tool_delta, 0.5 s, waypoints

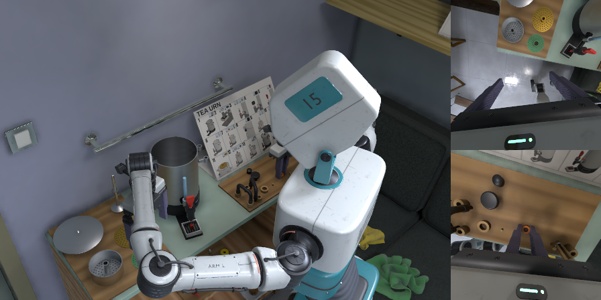R 248 1363 1440, 0 100 -1, 69 1 72, 22. L -205 1093 912, 0 100 0, 51 0 86, 128. Base. Camera 1384, 1 65 76, 100 -1 0

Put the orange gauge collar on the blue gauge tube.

R502470453499500507489 B500500500
